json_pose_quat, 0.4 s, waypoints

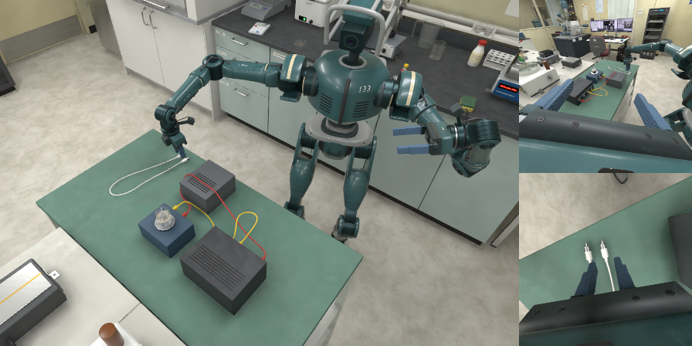R 318 -612 62, -11 8 -99, 54 84 1, 32. L 463 171 439, 12 -96 -24, -96 -6 -27, 110. Base. Camera 1301 16 1085, -67 -19 -71, -28 96 1
{"right": {"position": [0.318, -0.612, 0.062], "rotation": [0.062, -0.282, -0.957, -0.021], "gripper": 0.032}, "left": {"position": [0.463, 0.171, 0.439], "rotation": [0.340, 0.512, -0.596, 0.517], "gripper": 0.110}, "base": [0.000, 0.000, 0.000]}

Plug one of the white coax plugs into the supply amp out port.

{"right": {"position": [0.311, -0.607, 0.009], "rotation": [0.062, -0.287, -0.956, -0.022]}}
